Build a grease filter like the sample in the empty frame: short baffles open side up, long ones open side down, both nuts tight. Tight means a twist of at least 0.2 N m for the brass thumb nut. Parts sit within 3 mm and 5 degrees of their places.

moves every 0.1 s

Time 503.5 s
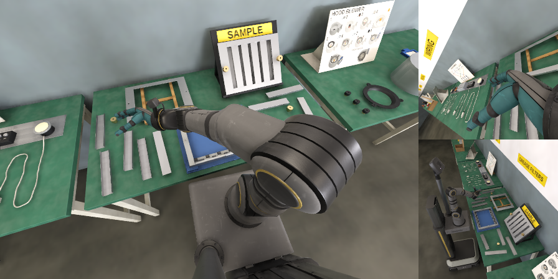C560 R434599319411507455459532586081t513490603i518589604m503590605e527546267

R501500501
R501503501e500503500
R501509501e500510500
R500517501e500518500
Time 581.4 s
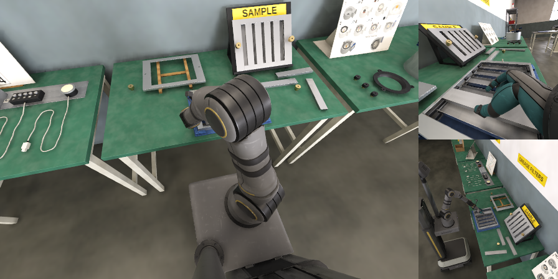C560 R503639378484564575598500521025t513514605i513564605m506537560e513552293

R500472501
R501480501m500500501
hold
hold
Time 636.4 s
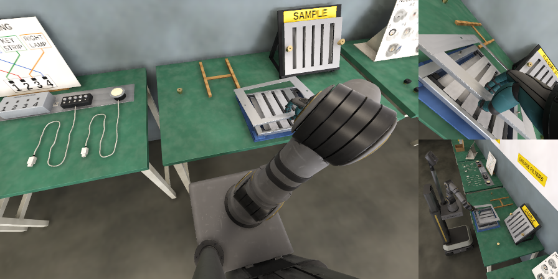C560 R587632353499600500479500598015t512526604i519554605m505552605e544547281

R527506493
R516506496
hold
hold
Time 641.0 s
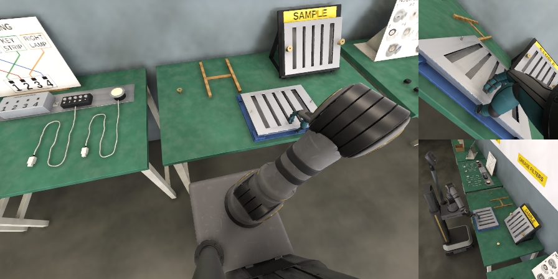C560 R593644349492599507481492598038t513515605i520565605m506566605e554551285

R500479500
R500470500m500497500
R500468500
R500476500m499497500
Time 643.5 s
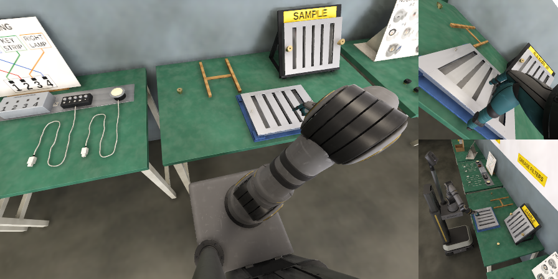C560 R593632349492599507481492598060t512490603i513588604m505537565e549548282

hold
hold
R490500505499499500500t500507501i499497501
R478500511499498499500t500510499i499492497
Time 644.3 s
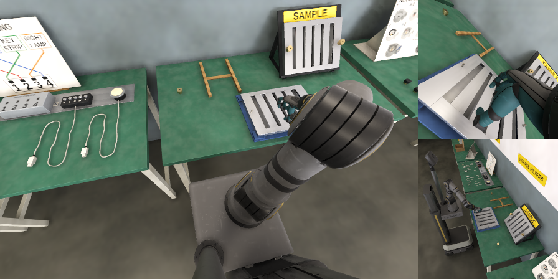C560 R574632358494600506477493597032t513509593i513569593m505537563e542547280

R442501528499496499500t500502499m500500499
R442501528499496499500t500499499i500500498m500500499
R442500527500497499500t500502498i500498498m501500500
R442500527500497499500m500500501
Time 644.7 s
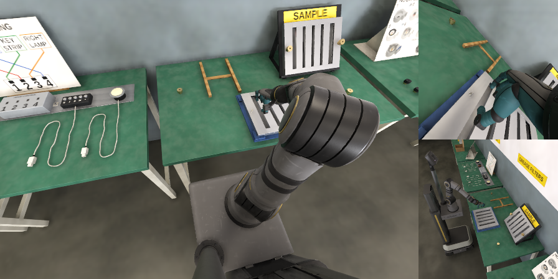C560 R552632368495600504473495596029t513511591i513567592m506537562e538546280

R442500527500497499500t500502499i500499499
R442501527499496499500t500506499i501493499m500500498
R442501527499496500500t500502500i500498500m500500499
R442501528500496500500t501506499i501494499m500500498
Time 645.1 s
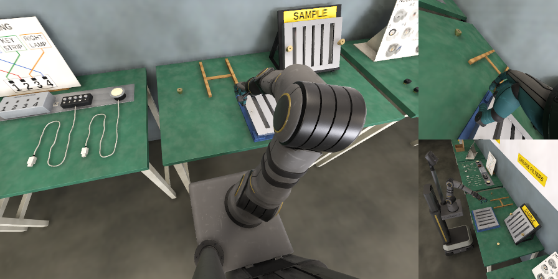C560 R531633377496600502468497595023t513515591i514563591m505537561e537547284

R442500528500496499500t500498500i499502500m500500501
R442500527500497499500t500498500i500502500
R442500527500497499500
R442501527500497500500
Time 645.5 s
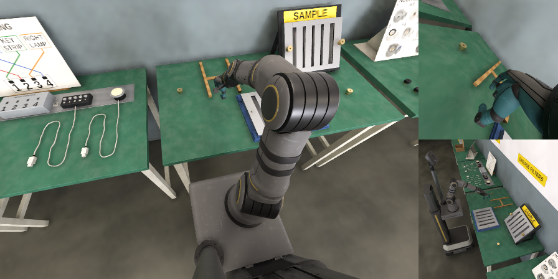C560 R510633387498600502464497593025t513514590i513565591m505537562e535549294

R442501527500496500500
R443501527500497499500
R443500527500497499500
R443501527500497499500
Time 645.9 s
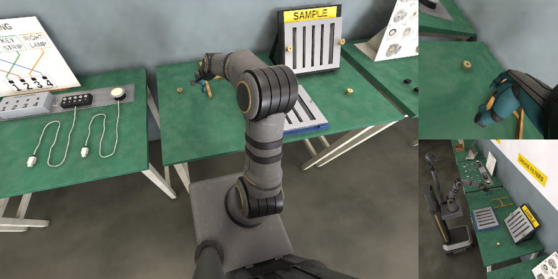C560 R488633397499600501460499592025t513513590i514565591m505537562e527555304

R443502527500497500500
R445504526500497500500
R453509523500497499500
R462515519500497499500
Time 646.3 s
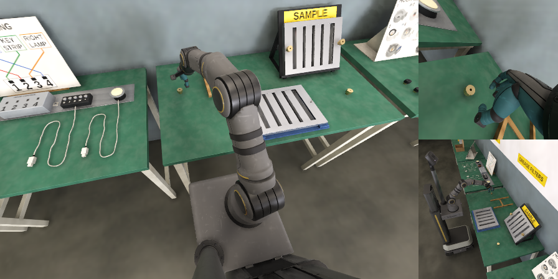C560 R471635405500600500456500590025t513513590i514565591m505537562e516565314

R476519513500498500500
R487520507
R496514503
hold
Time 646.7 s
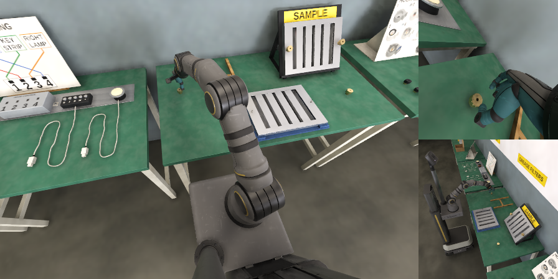C560 R464642409501600500455500589025t513513590i514565591m505537562e511573319

hold
hold
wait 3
R502499499
hold
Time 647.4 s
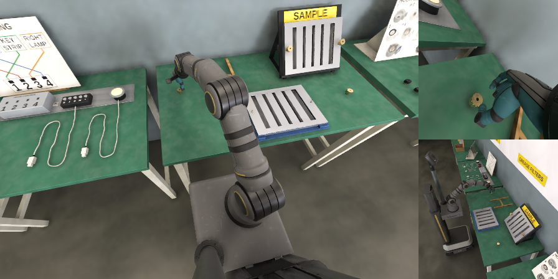C560 R464642409500600500455500589025t513513590i514565591m505537562e511572319

hold
hold
R500510499
R499520497
R499525497
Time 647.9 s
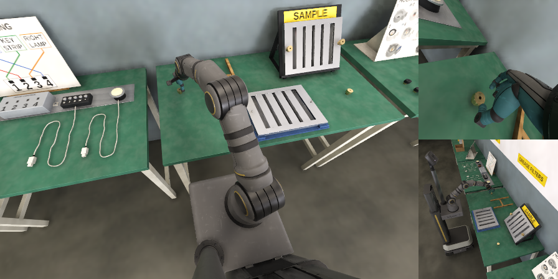C560 R464645408500600500455500589025t513513590i514565591m505537562e511573319

R500521498
R501513499
hold
hold
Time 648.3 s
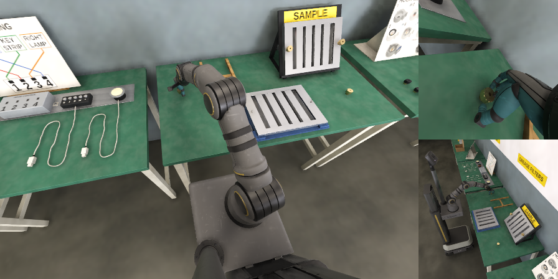C560 R464651407500600500455500589025t513513590i514565591m505537562e511575320

hold
Rt500504500i500495500
hold
Rt501504500
Rt501503500i501495500
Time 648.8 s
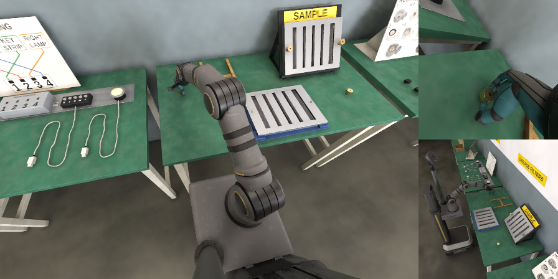C560 R464651407500600500455500589019t513517590i514560591m505537562e511575320

hold
Rt500502500i500496500
Rt500503500i499501500
Rt500503500
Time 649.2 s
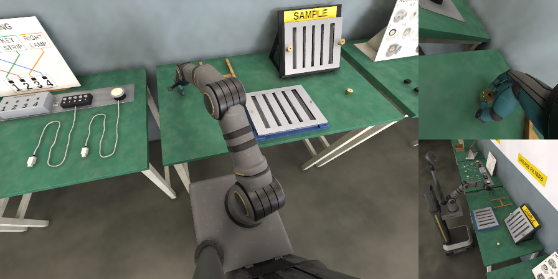C560 R464651407500600500455500589015t514520591i514557591m505537562e511575320

Rt501504500i500502500
Rt500499500i500499500
Rt500502499i501496499m500500499
Rt500504498i501493498m500500497
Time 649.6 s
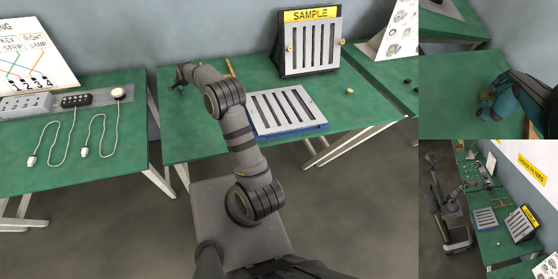C560 R464651407500600500455500589014t514521591i514558591m505537562e511575320

R500494500t500506498i501493498
R500483500t501506498i501493498m500500497
R503470499500495500500t501506498m500500497
R509459497500488500500
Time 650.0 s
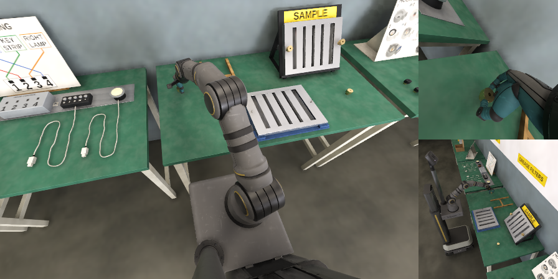C560 R464646407500600500454500589012t514522590i514556591m505537558e512573319

R520460492499482500500m500500497
R534469486499479500500
R544482481500478501500
R550492478500478501500t500506498i501493497m500500498
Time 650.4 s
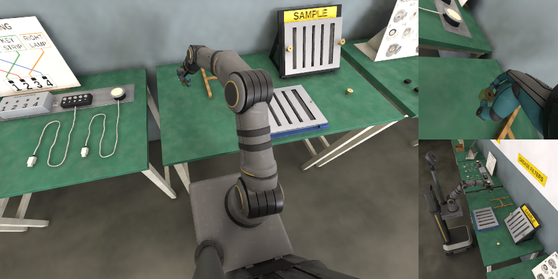C560 R474634403500600500434500575012t515522590i514556591m505537556e525565317

R552497477499478500500
R552499477499478500500
R552500477499478500500m500501498
R552500477499478500500
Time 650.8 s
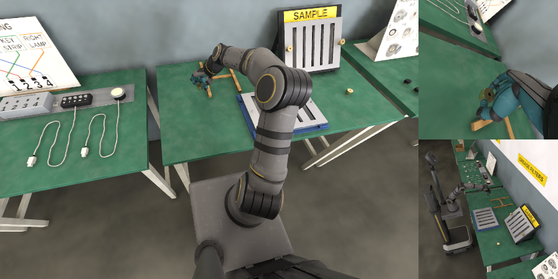C560 R493634395500600500416500554012t514522590i514556591m505537554e541561313

R552500477499478500500
R552500477499478500500
R552500477499479501500
R552500477499479500500
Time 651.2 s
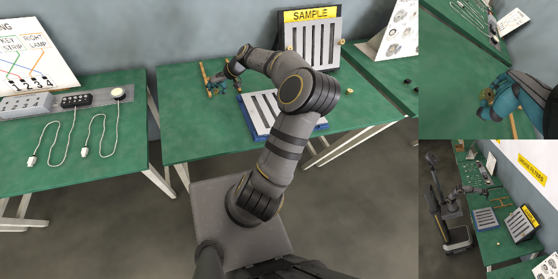C560 R511633386500600501404500529013t514522590i514556591m505538553e551561309

R552500477499478500500
R552501477499478500500
R551501477499478500500
R551501477499478500500
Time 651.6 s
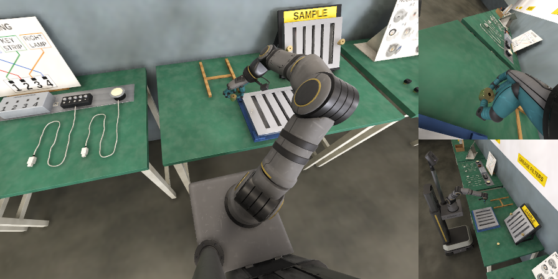C560 R530634378500600501400500502013t514522590i514556591m505538552e558562306

R549501478499479500500
R544503481499482500500
R535506485499486500500
R525510489499490499500
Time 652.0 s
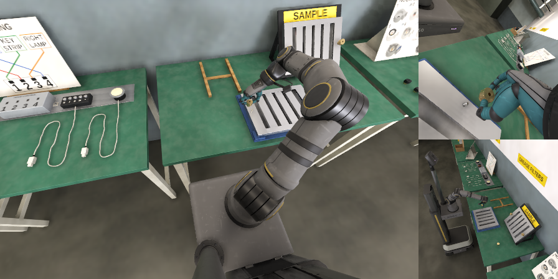C560 R546634371499600501402500479013t514522590i514556591m505538552e564564305

R515510493
hold
hold
hold
hold
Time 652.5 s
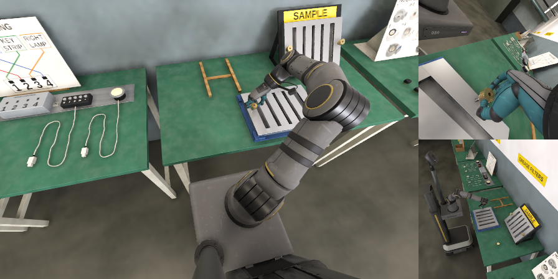C560 R550637369500600500403500474013t514522590i514556591m505538552e565565305

hold
hold
R499500501
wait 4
R500501500
R500503501
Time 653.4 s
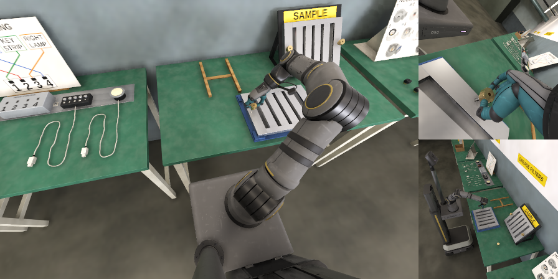C560 R550637369500600500403500474013t514522590i514556591m505538552e565565306

R500506501
R499506501
R499506500
R500505500
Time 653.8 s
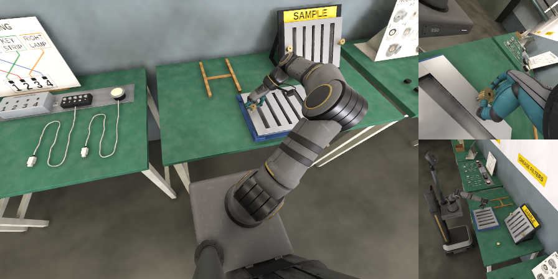C560 R549640369500600500403500474013t514522590i514556591m505538552e565566306

R500506500
R500506500
R500506500
R500505500
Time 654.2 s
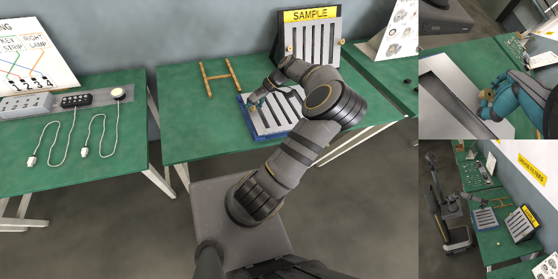C560 R550642369500600500403500475013t514522590i514556591m505538552e566567307

R500504500
R500503500
R500500500
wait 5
R500499500500501500500
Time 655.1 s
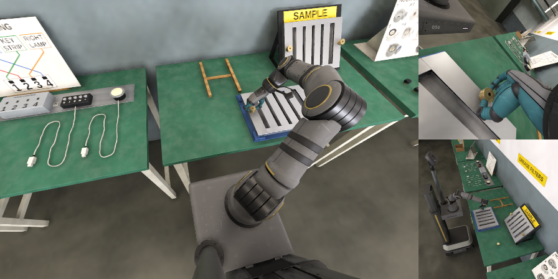C560 R550643369500600500403500474013t514522590i514556591m505538552e566567307

R500499500500507500500
R500500500500516501500
R500500500500529501500
R500499500500540500500
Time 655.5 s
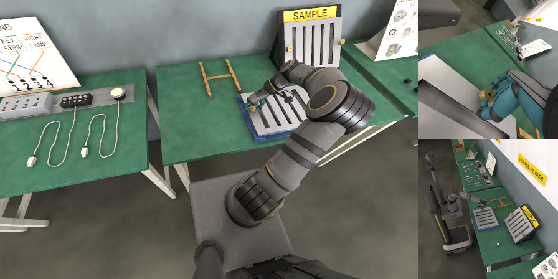C560 R550643369499600500400499499013t514522590i514556591m505538552e566565304

R500499500500550500500
R501499500500556500500
R501499500500560500500
R501500500500561500500
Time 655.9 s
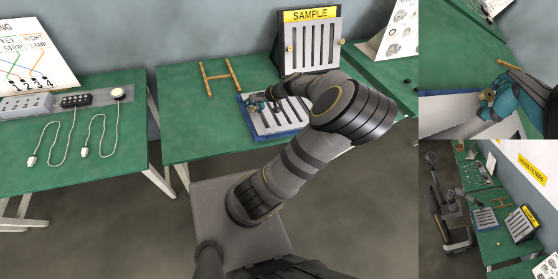C560 R550642369500600500424500564013t514522590i514556591m505538552e559555293

R501500499500561500500
R501500499500559500500
R501499499500547499500
R500499499501533499500
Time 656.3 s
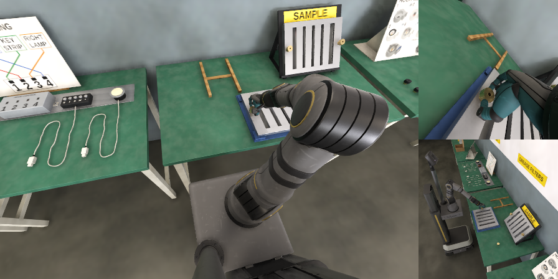C560 R551642369500600500481500598013t514522590i514557591m505538552e545548284

R500500499500523500500
R500500499500520500500
R500500499499520500500
R500500499500520500500
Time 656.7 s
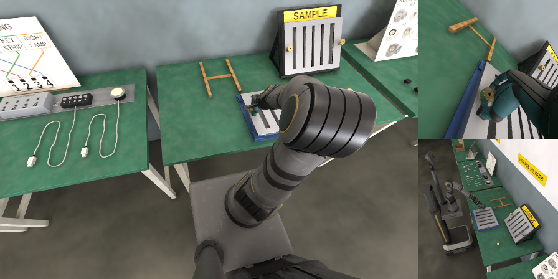C560 R551643369500600500508500600012t514523590i514557591m505538552e539547283

R500500500500519500500
R500500500500517500500
R499500500500517500500
R500500500500517500500
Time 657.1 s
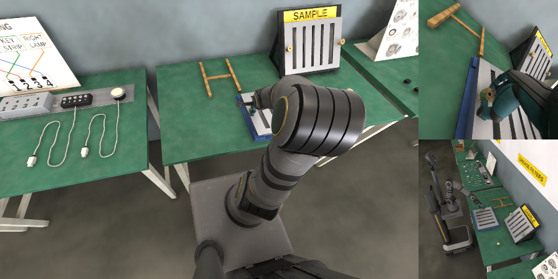C560 R550643369499600500530500595012t514523590i514557591m505538552e536547282

R500500500500517499500
R500499500500517499500
R500499500500519499500
R500500500499531499500
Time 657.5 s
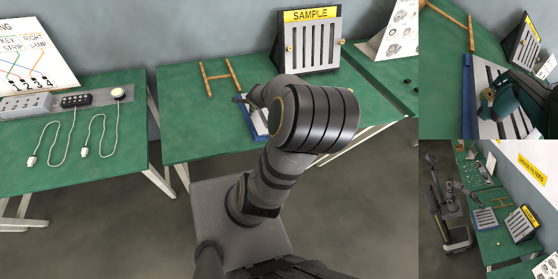C560 R550643369499600501552500585012t514523590i514557591m505538552e535547283

R500499500499546499500e489504519
R500499500500557499500
R499499500500560499500
R499499500500561499500
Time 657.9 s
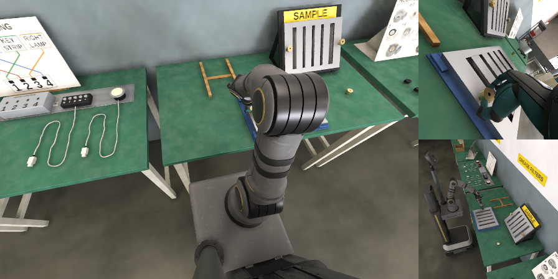C560 R550643368499600501595500532013t514522590i514557591m505538552e531549292

R499499500500561499500
R499499500499561499500
R499499500499561500500
R499499500499561500500
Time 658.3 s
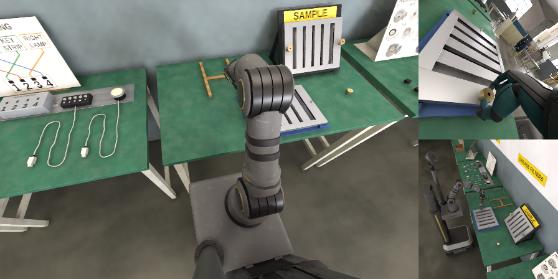C560 R550643368500600500590500455013t514522590i514556591m505538552e527557307

R499500500500560500500
R499500501500560500500
R499499501500558500500
R500499501500541500500
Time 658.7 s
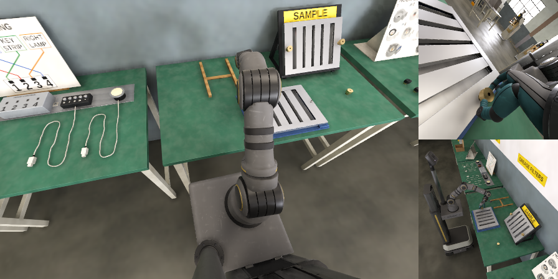C560 R549643368500600500535500406013t514522590i514556591m505538552e528567319

hold
R500499500500505500500
hold
hold
R501500500500498500500t500505499i501494498
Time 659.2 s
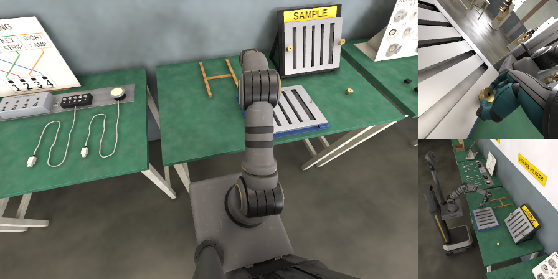C560 R549643369500600500526500403013t514522590i514556591m505538552e530569321

R501500500500494501500t500502499i500498499
R501500500500483501500t500499500i500501500e500494494
R501500500500470500500
R501500500500456500500t500498500i500502500
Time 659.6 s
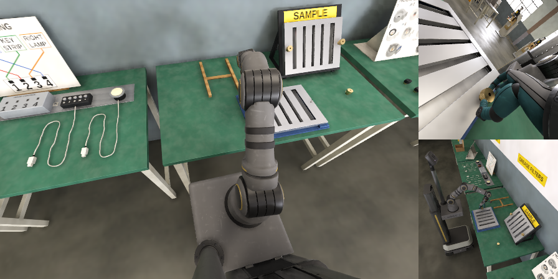C560 R550643369499600500544500410014t515521591i514558592m505538552e529567319

R501500500500446500500t499497500i500502500
R500500500500440500500t499496501i500503500
R500499499501437500500t499496500
R500499499501437500500t500498500m500499504
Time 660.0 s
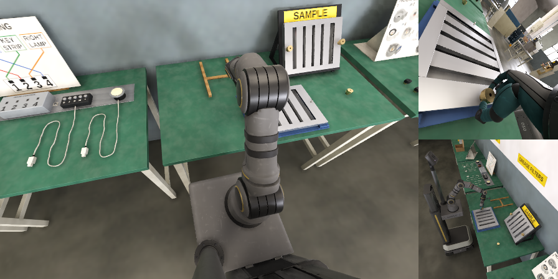C560 R550643369499600500592500461019t514517591i514561592m505538552e527557308

R501499500500438500500m500500505
R500500500500438499500t500501500m500500505
R500500500500438499500m500500505
R500500500500438500500m500500504
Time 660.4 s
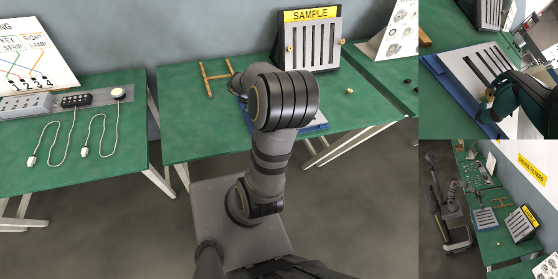C560 R550643369500600499592500539020t514517591i514561592m505537558e530549293

R501499500500441501500m500499504
R501499500501454501500
R501499500501469501500
R501500501500479500500
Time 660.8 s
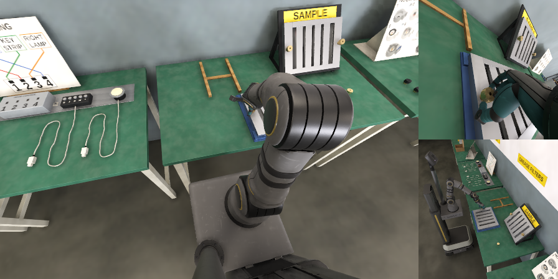C560 R550643369500600500552500585019t514517591i514561592m505536562e533547284

R501500501500482500500
R501500501500482501500
R501500501500482501500
R501500501500482500500
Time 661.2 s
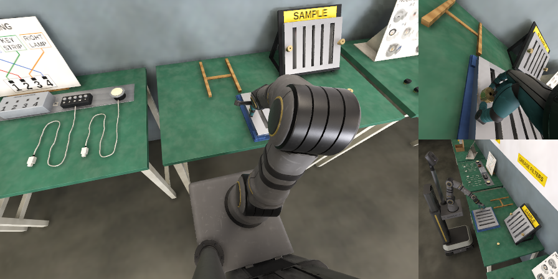C560 R550643369500600500531501595019t514517591i514561592m505536562e535547283

R501500501500482499500
R500500500500482500500e511500500
R500500501500482500500
R500499501500481500500
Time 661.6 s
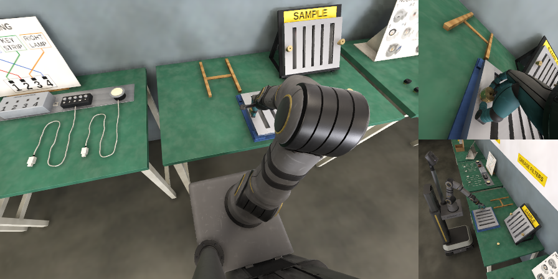C560 R550643368501600499510501600019t514517591i514561592m505536562e538547283

R500499502500481500500
R499499502500482501500
R500500501500479501500e517503503
R500500501500465501500
